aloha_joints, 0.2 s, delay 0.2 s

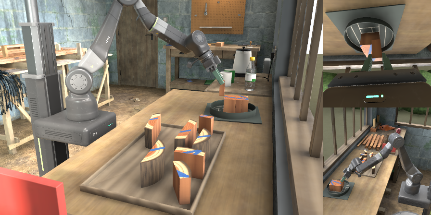R joints -34 39 82 -30 31 49, 660 265 145, 57 7 -82, -12 99 0, 28. Torso joints 399. Base. Camera 861 -1008 402, -35 89 -29, 93 37 0
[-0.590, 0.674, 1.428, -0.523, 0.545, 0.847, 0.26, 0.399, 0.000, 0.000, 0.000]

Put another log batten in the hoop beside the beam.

[-0.580, 0.736, 1.478, -0.629, 0.446, 0.961, 0.00, 0.399, 0.000, 0.000, 0.000]
